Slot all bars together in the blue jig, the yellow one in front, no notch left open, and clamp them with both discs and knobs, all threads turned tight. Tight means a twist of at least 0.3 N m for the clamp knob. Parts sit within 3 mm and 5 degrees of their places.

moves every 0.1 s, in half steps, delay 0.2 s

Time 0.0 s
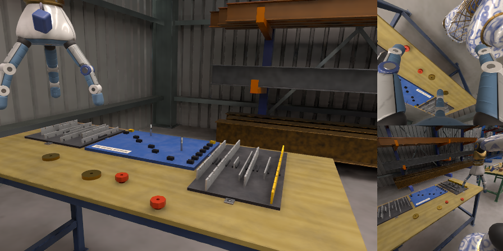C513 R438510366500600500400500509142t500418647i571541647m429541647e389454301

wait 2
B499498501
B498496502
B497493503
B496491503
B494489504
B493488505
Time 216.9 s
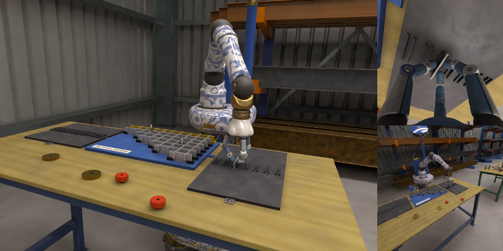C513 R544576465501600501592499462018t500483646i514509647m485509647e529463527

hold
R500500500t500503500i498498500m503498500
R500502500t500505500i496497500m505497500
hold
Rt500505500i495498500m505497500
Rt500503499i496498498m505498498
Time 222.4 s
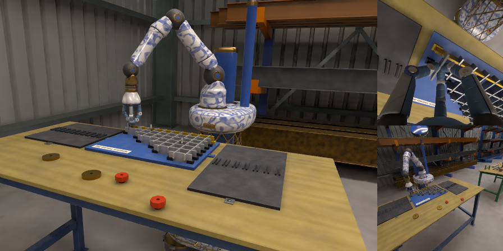C513 R430568559500600499592500462000t500491645i505505644m495505644e479444583

R500512500
R500510500
R502510501
R502508501
R500506500
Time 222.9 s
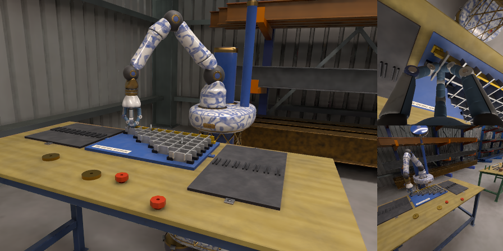C513 R430571559500600500592500462000t500491645i505505644m495505644e478446583

hold
hold
Rt500519488i479486482m521486482
R503500500t500507497i492495495m508495495
Rt500499500i501500500m499500500
Rt500499500i501501500m499501500
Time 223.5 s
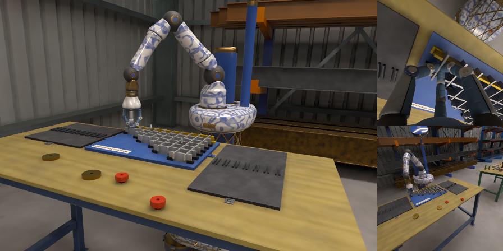C513 R431572559500600500592500462000t500490645i505505644m495505644e477446582

Rt500499499i502501500m499501500
R500498500t500499499i502501500m498501500
R500494500t500498499i504502500m498502500
R500490500t500498499
R500484500m499501500
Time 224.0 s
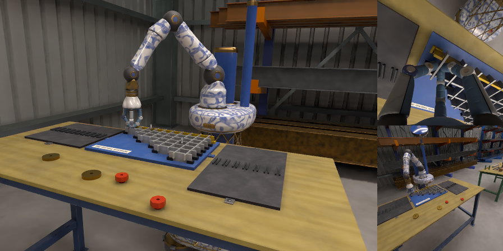C513 R431572559500600500592500462005t500487645i507506644m492506644e477446583

R500478500t500499501i504501502m496501501
R500466500t500498501i504501502m495502501
R500458500t500498502i504501503m495502502
R502462501t500498501i503501501m496501501
R500472500e518488499
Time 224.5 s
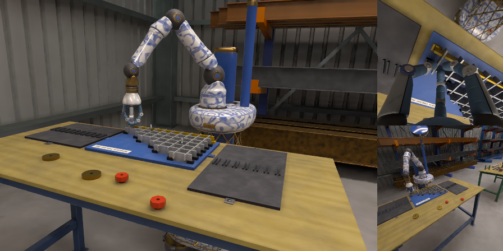C513 R431565559499600500592500462013t500484646i512508645m488508645e482442584

R500486500i502501500
hold
hold
B501499500
B505493500
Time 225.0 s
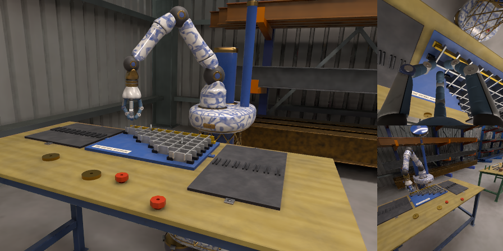C513 R431560559499600500592500462019t500483646i515509646m485509646e484441584

B512482500
B520470500
B526460499
B530454499
B532453500
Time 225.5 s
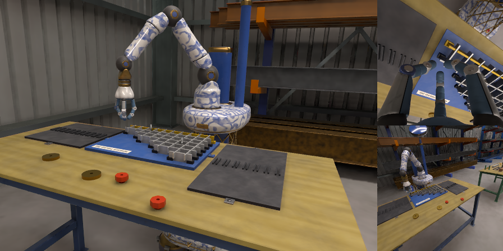C513 R420560557499600500592500462019t500483646i515509646m485509646e476441582

B530456500
B526462500
B520470499
B512482500
hold
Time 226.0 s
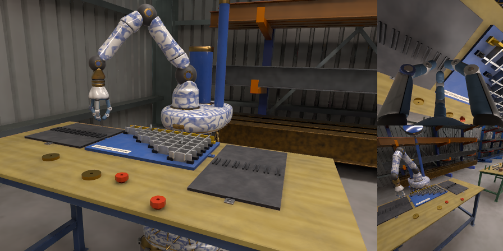C513 R392561551500600500592500462019t500483646i515509646m485509646e447441577

R504496501
hold
hold
hold
hold
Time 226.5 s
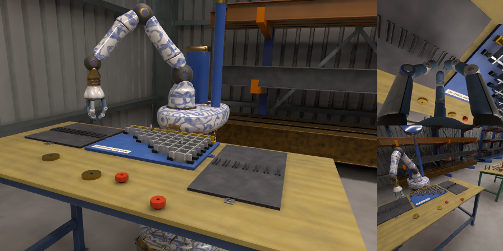C513 R389560550500600500592500462019t500483646i515509646m485509646e442441576

R503500490t500498500i502501500m498501500
R508502476t500492500i507504500m493504500
R514502458t500487500i511506500m488507500
R518502439t500483500i515508500m485509500
R525504416t500482500i516509500m483510500
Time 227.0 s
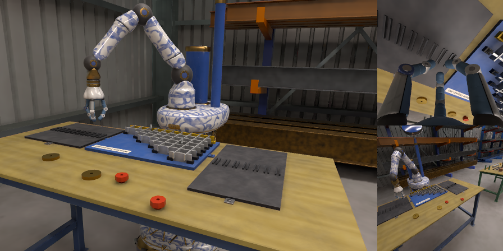C513 R390561547500600500592500461026t500478646i519511646m482510646e442441574

R531504398t500486500i513507500
R535506386i508505500m492505500
R537506380
R537506378
R537506378
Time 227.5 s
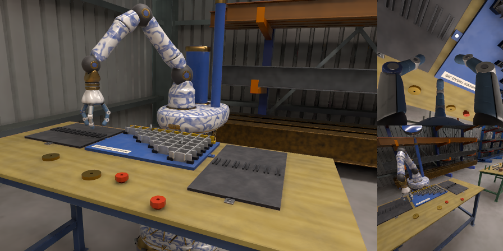C513 R398562521500600500592500461068t500457647i536521646m464521646e443444563

R537506380
R538506379
R537506378
R537506378
R537506380
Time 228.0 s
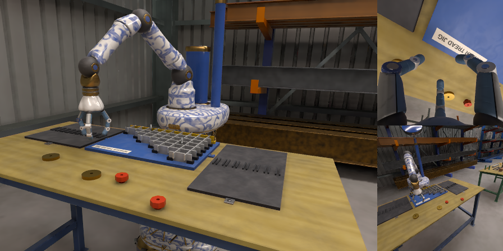C513 R409564488500600500592500461070t500457647i537521646m463522646e445452545

R538506379
R537508380
R536510385
R531516398
R524526418
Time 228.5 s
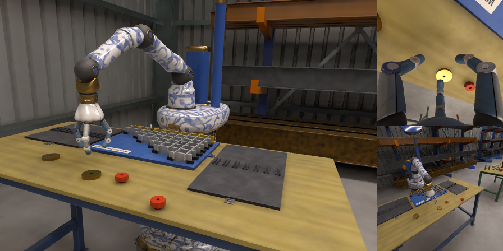C513 R420566455500600501592500461070t500457647i537521646m463522646e449470526

R515534446
R506536472
R500528490
R500518497
R498508499
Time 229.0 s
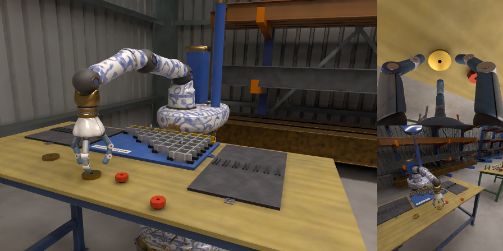C513 R425574439500600501592500461070t500457647i537522646m463522646e454494514

R500504500
hold
hold
hold
hold
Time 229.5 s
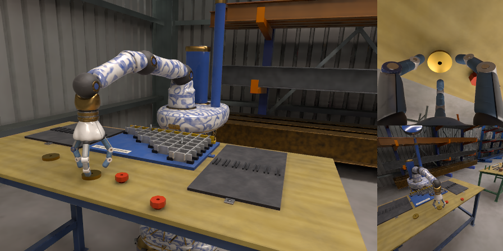C513 R425576439500600500592500461070t500457647i537522646m463522646e454496513

hold
R499504502
R498508503501500498500
R499512502
R500516500
R500514500
R500514500
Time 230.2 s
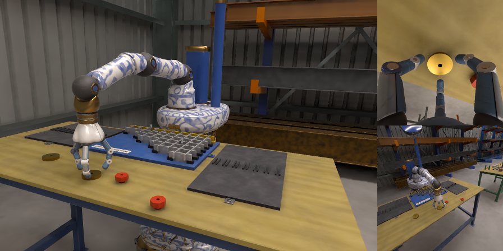C513 R424578439501600500592499461070t500457647i537522646m463522646e454497513

R500512500
R500508500
hold
Rm499500501
hold
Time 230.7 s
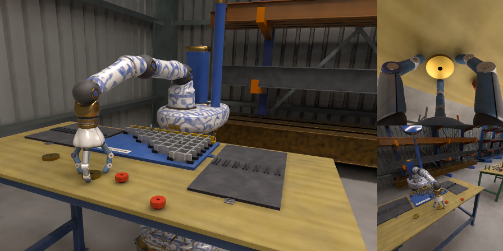C513 R424581439501600500592499461070t500457647i537522646m463522646e454499513

hold
R500502500
R500504500
hold
Rm498500501
hold
Rm497500501
Rt500503500i498499500m501498500
Rt500505500i496498500m504497500
hold
R499504502t500505500i496498500m504497500
Rt500505500i496497500m504497500
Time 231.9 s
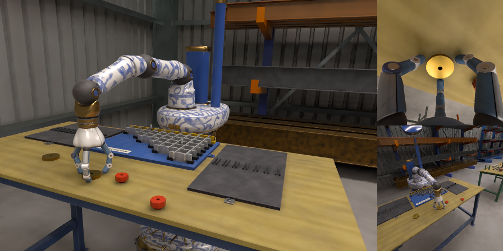C513 R424581439501600500592499461067t500459647i536521646m464521646e453499513

Rt500505500i496497500m504497500
Rt500505500i496497500m504497500
Rt500501500i496498500m504497500
Rt500499500i496498500m504497500
Ri501500500m504498500
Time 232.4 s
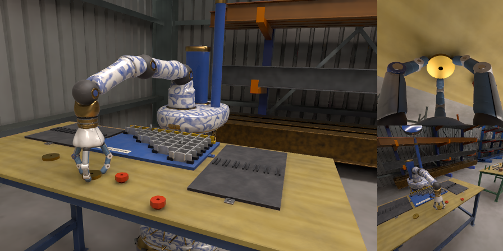C513 R424581439501600500592499461056t500466647i531518646m467519646e453500513

Ri501500500m504498500
Rt500504499i496498499m504498499
Rt500509498i490494498m509495498
Rt500513496i485491495m514492495
hold
Rt500510497i486492495
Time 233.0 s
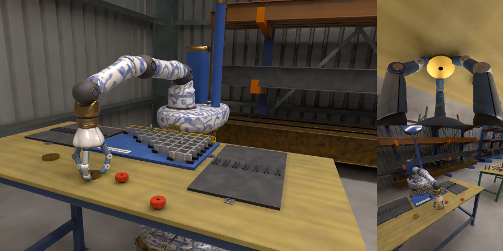C513 R424581439501600500592499461052t500467646i530517646m470517646e453500513

hold
hold
R500492500
R500480500
R500456500
R502440504
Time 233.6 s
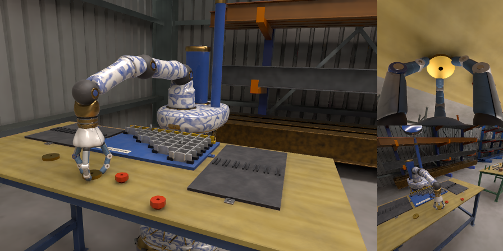C513 R424579439501600500592499461050t500468646i529517646m471516646e454499513

R510430510
R523430520
R542440537m514494496
R562456554
R580470567
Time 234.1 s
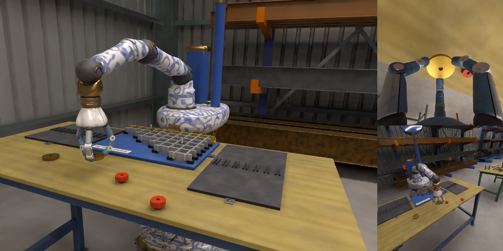C513 R428564442501600500592500461050t500468646i529517646m471516646e454485516

R591480576
R593486580
R593488580
R594488578
R596486579
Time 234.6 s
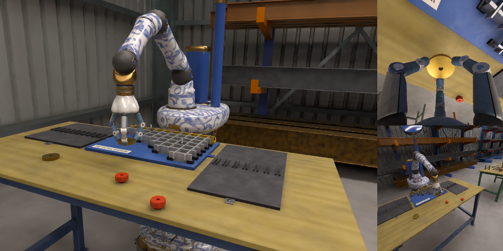C513 R453558464500600499592500461050t500468646i529517646m471516646e466451532

R596486579e552448547
R596488579
R592490577
R588492573
R579500564
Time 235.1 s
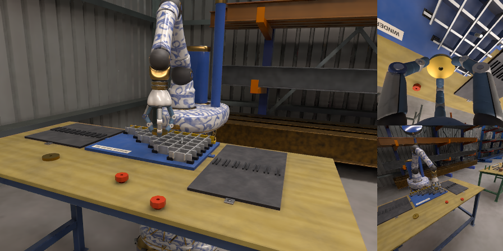C513 R476555483500600500592500462050t500468646i529517646m471516646e477439543

R566508552
R545520534
R524528521
R511524508501500498500
R503516502
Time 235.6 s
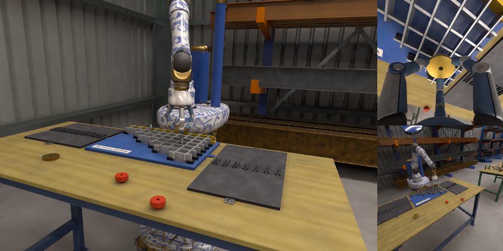C513 R493558497500600500592500462050t500468646i529517646m471516646e485434551

R500508500
R500502500
hold
hold
hold
hold
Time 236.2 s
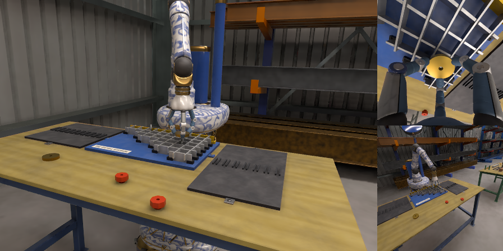C513 R494561498501600501592500461050t500468646i529517646m471516646e485435549

hold
R500504500i485492495m514495495
R498508499
R497508500
R499506502
R502504501
R500502500
R500502500
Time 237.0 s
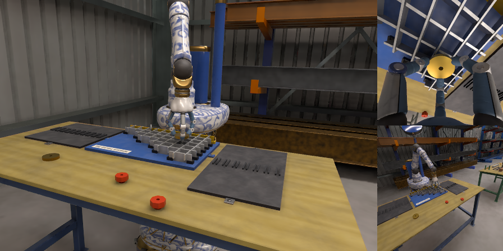C513 R493563498501600501592500461050t500468646i529517646m472517646e485436547

R500504500
hold
hold
hold
R500502500
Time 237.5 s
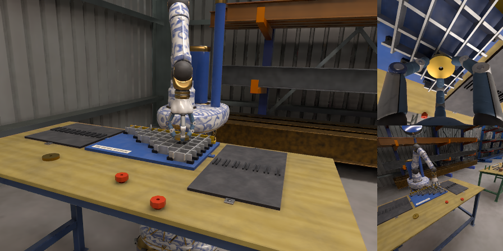C513 R494565498501600501592500461050t500468646i529517646m472517646e485436546

R500508500
R500512500
R499514502
R499512502
R500508500
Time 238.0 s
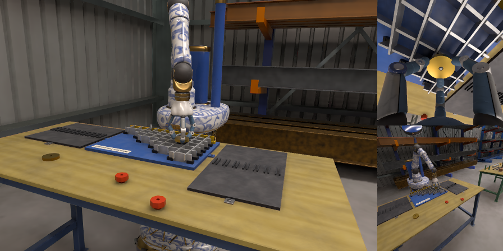C513 R494567498501600501592500461050t500468646i529517646m472517646e485437544

R500504500
R500502500
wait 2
Rt500507498i488495497m510496497
Rt500502499i496498499m504498499
Rt500499500i501500500m499500500
R500498500t500499500i501501500m499501500
Rt500498500i501501500m499501500
R500496500t500498500i502501500m498501500
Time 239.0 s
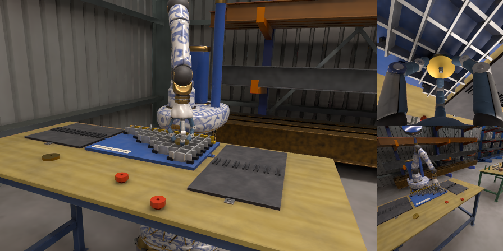C513 R494569498501600501592500461053t500466646i531517646m470517646e485439543

R500486500t500494500i505503500m495503500
R500476500t500494500
R499462502i503502500
R498452496500498500500
R489456482500496500500
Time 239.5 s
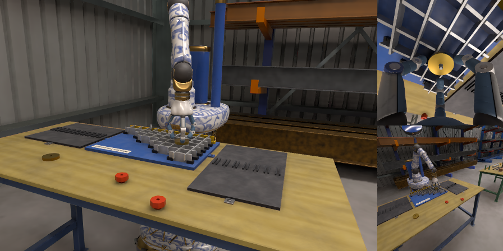C513 R493565498501600500592500461064t500460646i535520646m466520646e485437545

R475468464500494500500
R460482443500490500500
R449494424500488500500
R441502408500486500500
R434508401500484500500
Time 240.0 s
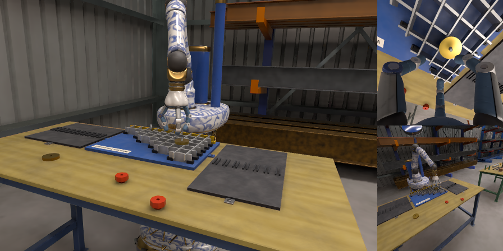C513 R487556488501600500594499467065t500459646i535520646m465520646e483436547

R431510398499484502500
R431510398497484500500
R432510397497484500500
R432512397499484502500
R434514398499484502500
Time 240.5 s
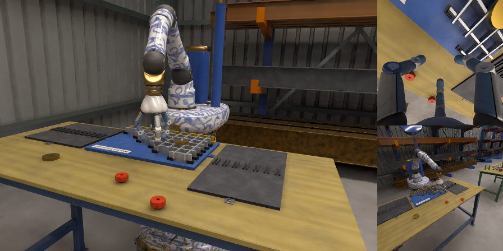C513 R469558461501600501598499481065t500459646i535520646m465520646e472450531

R436516402497486500500
R446526415497488500500
R459536432499488502500
R475542456
R487542478497496500500
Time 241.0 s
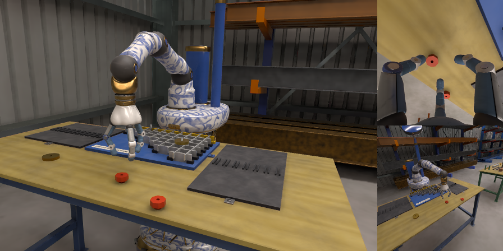C513 R452564434501600502600499496065t500459646i535520646m465520646e465485512

R496530489
R499518494
R501510498
R500504500
hold
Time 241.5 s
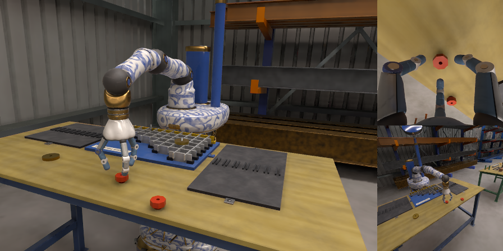C513 R450572431501600501600499498065t500459646i535520646m465520646e465494509

hold
hold
R502508501499514502500t500504500i496498500m504498500
R503516502497526500500
R503518500497524500500t500504500i496498500
R500518500499516502500i496498500m503498500
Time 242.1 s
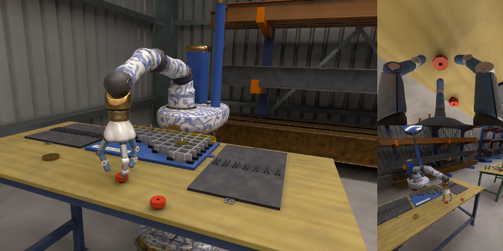C513 R450573431501600500600499491062t500461646i534520646m466520646e465493509

R500518500500508500500t500513497i484490495m516491495
R500516500t500502500i498498500m502499500
R500512500t500512497i486492495m513492496
R500508500t500495502i507504503m493504503
Ri506504502m494503502
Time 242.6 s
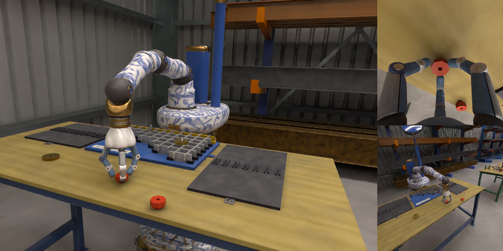C513 R450578431501600500598499480041t500469645i524514645m476514645e465495509

Ri510506503m491505503
Ri505503501m496502501
Ri502501500
Rt500503500i497498500m503498500
Rt500506500i495497500m505497500
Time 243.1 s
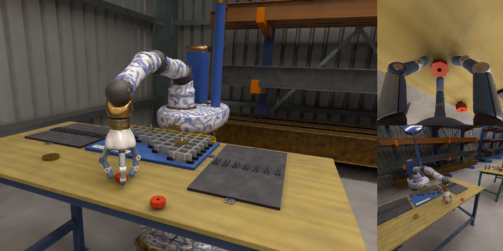C513 R450579431501600499598499481053t500465647i530518647m470517647e465495509

hold
Rt500506500i495497500m505497500
Rt500506500i495497500m505497500
Rt500506500i495497500m505497500
Rt500506500i495497500m505497500
Rt500501500i495497500m501500500
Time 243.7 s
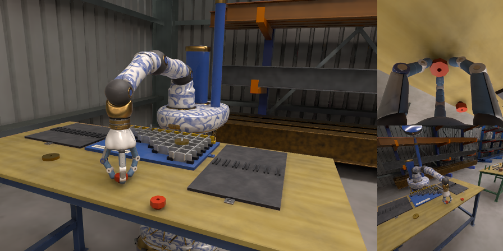C513 R450579431501600499598499481039t500473647i524514647m476514647e465495509

Rt500505498i494497497m506496497
Rt500509496i489494495m511493495
hold
hold
R500488500i491494496
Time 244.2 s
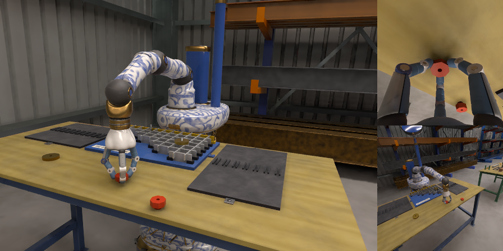C513 R451579431501600499598499481033t500476647i521512647m478513647e465495509

R500476500
R499458502500496500500
R502440504500490500500
R511434516500476500500
R520436530500462500500
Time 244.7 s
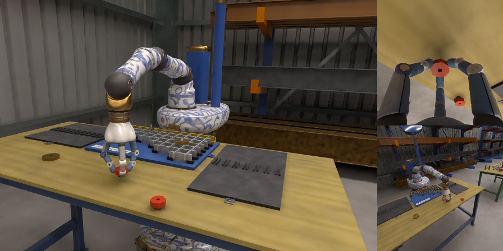C513 R450572431501600499598499483033t500476647i521513647m478513647e465492510

R533446552500452500500t500510496i489492494m513492494
R546458575502444501500t500511496i488491494m514491494
R559472592502438501500t500512495i487491493m514491493
R566482599503434500500i487492494
R568486603503432500500
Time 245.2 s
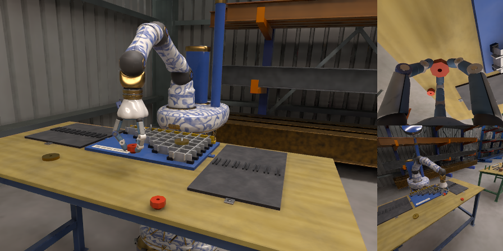C513 R461558447500600499595501530032t500476647i521512646m479512647e465462523

R568488603501432498500
R569488604501430498500
R568488603503430500500e522444561
R567488600504432498500
R565492596504436498500
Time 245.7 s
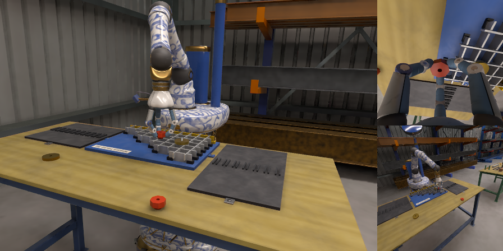C513 R477554473500600498562501578032t500476647i521512646m479512647e467445538

R556500585503444500500
R547508570503452500500
R532520547503468500500
R520528527501484498500
R509526512501492498500
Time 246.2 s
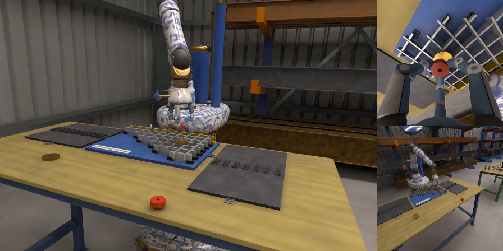C513 R492555496500600499514501599032t500476647i521512646m479512647e473435551

R502516504
R500508500
R498504499
hold
R500500500i488491494m513490494
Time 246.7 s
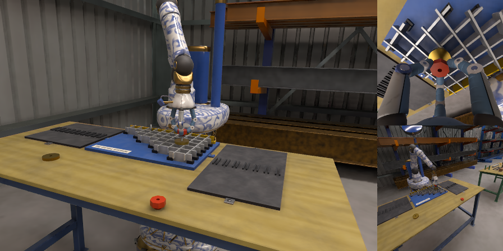C513 R494560498500600500509500600032t500476647i521512646m479512647e473436549

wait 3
R500502500
R501506498
R501508498
R500506500
R500504500
